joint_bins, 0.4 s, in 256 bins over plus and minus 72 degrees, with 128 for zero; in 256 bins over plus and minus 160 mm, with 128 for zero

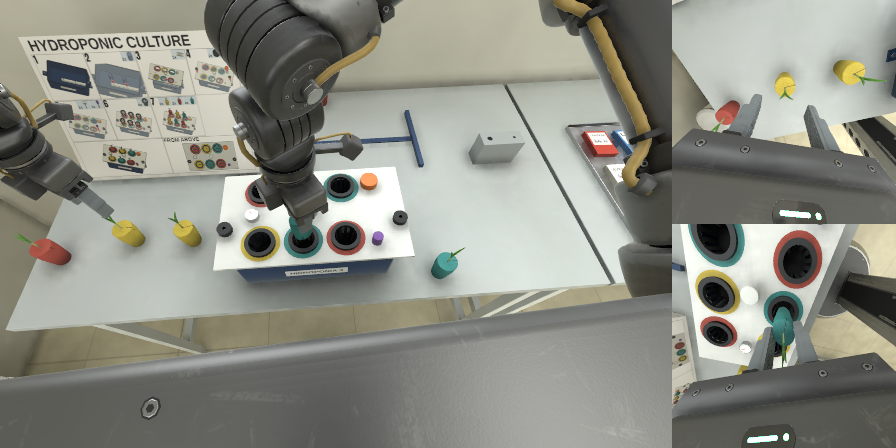R joints 114 -5 -104 116 -65 14 95, 368 21 1026, 0 0 -100, -90 -44 0, 26. L joints 116 54 -123 115 -74 9 -64, 459 391 999, 0 0 -100, -52 -85 0, 58. Torso joints 767. Base. Camera 116 -9 1445, 49 -6 -87, -12 -99 0

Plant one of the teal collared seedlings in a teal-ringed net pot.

121 126 123 126 129 121 127 48 128 128 128 128 128 128 128 135 128 128 128 128
